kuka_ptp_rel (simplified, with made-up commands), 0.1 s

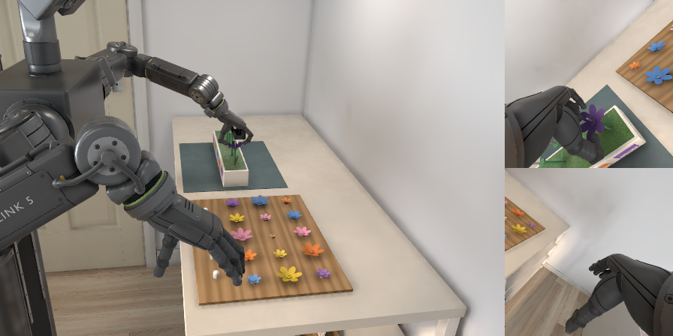R joints -63 71 91 126 87 -81 17, 360 -440 286, 0 0 -100, 100 0 0, 81, tips 13 -10 103, 18 89 104, 3 90 105, -11 90 102, -24 88 86. L joints 109 90 -121 122 55 -53 51, 454 385 125, -1 0 -100, -99 -11 1, 30, tips 13 -10 91, 13 -69 91, 5 -36 62, -8 -34 55, -18 -33 50. Torso joints 725. Base. Camera 376 -924 661, 9 90 -42, 100 -8 4

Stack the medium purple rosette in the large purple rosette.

L: PTP_REL {A1 0.63, A2 -0.29, A3 0.96, A4 1.03, A5 0.74, A6 -1.74, A7 0.47}
L: GRIP(30.2)
